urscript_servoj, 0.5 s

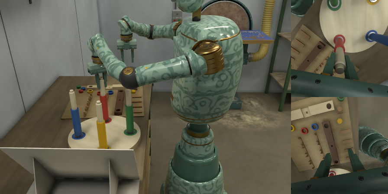R joints 66 62 -49 126 145 -143 -152, 367 -287 260, -1 1 -100, -100 3 1, 44. L joints 79 1 -64 73 120 -140 -126, 500 -13 230, 0 1 -100, 90 44 0, 23. Torso joints 391. Base. Camera 359 1213 769, -5 -89 -45, -100 7 -2
servoj([1.1579, 1.0764, -0.8478, 2.2045, 2.5383, -2.4949, -2.6585]) # right
rq_move(153) # right
servoj([1.3815, 0.0230, -1.1223, 1.2678, 2.1001, -2.4433, -2.2026]) # left
rq_move(202) # left
set_torso([0.391])
set_base([0.000, 0.000, 0.0000])

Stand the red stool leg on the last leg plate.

servoj([1.1568, 1.0754, -0.8478, 2.2029, 2.5373, -2.4952, -2.6593]) # right
servoj([1.3899, 0.0217, -1.1244, 1.2638, 2.1111, -2.4465, -2.1992]) # left
rq_move(146) # left
